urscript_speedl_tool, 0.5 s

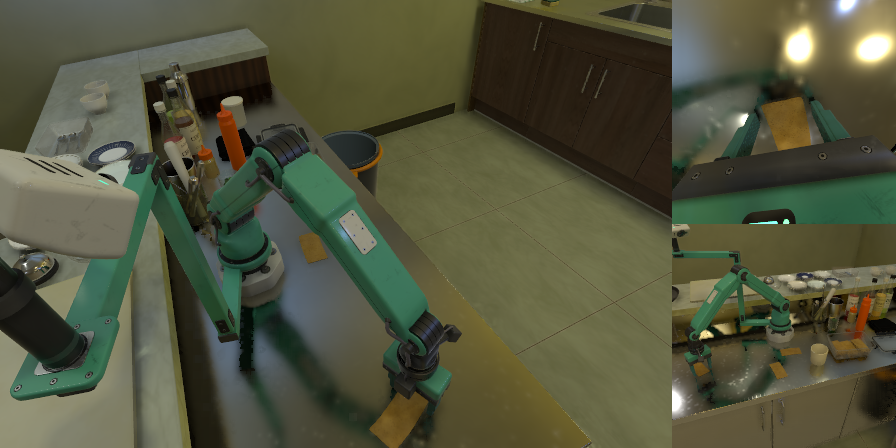R 88 730 307, 0 100 0, 75 0 -66, 72. Camera 1571, -6 67 74, 100 8 0

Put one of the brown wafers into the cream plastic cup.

speedl(in_tool([0.000, 0.000, 0.020, 0.00, 0.00, 0.00]), a=5)
rq_move(87)
